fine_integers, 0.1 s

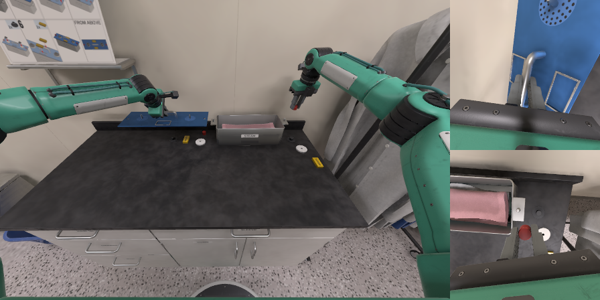R 826 -339 214, 18 5 -98, 25 -97 0, 21. L 806 291 189, 65 2 -76, -76 0 -65, 11. Base. Head 0 41. Camera 142 1 536, 75 0 -66, 0 -100 0
82584,-33884,21386,-30801,-3955,-2822,2113,80646,29069,18897,-18142,18003,-6417,1130,0,0,0,17,7206

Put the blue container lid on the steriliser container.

83167,-33884,21469,-30825,-3953,-2865,1517,80784,27510,19172,-18078,18042,-6579,579,0,-2,-5,23,7204
